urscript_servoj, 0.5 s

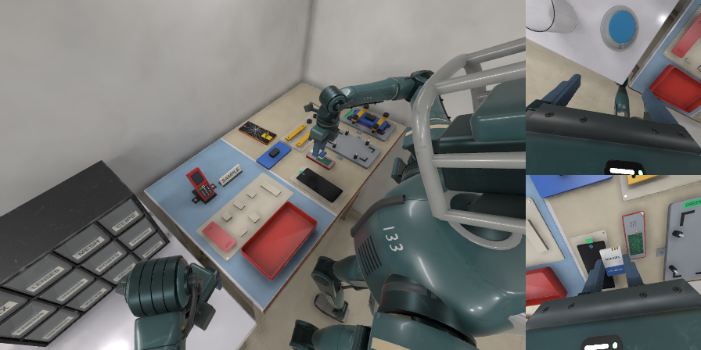R joints 82 84 -80 129 -90 91 -121, 329 -336 105, 1 1 -100, -24 -97 -1, 33. L joints 87 65 -67 118 -81 109 -125, 377 283 199, -1 0 -100, 1 -100 -1, 110. Torso joints 414. Base. Camera 233 295 715, 29 -56 -78, -89 -45 0
servoj([1.4230, 1.4704, -1.4018, 2.2560, -1.5662, 1.5837, -2.1106]) # right
rq_move(178) # right
servoj([1.5146, 1.1308, -1.1633, 2.0644, -1.4145, 1.9034, -2.1797]) # left
rq_move(0) # left
set_torso([0.414])
set_base([0.000, 0.000, 0.0000])

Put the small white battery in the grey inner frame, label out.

servoj([1.2854, 1.6288, -1.4900, 2.2192, -1.6828, 1.3924, -2.2855]) # right
rq_move(183) # right
servoj([1.5148, 1.1309, -1.1634, 2.0654, -1.4150, 1.9038, -2.1790]) # left
set_base([0.000, 0.000, 0.0004])
